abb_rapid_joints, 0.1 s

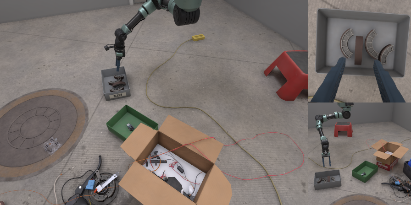R joints 93 86 -123 98 -106 45 20, 385 -294 199, 24 -3 -97, -11 -99 1, 50. Torso joints 14. Camera 471 693 967, -22 -59 -77, -94 35 0
MoveAbsJ [92.5,85.9,-122.8,98.1,-105.9,44.8,19.9], vmax, fine, tool0;
g_MoveTo 50.1;
Set_torso [13.8];

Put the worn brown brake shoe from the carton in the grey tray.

MoveAbsJ [93.7,88.1,-121.7,100.4,-104.2,46.0,19.6], vmax, fine, tool0;
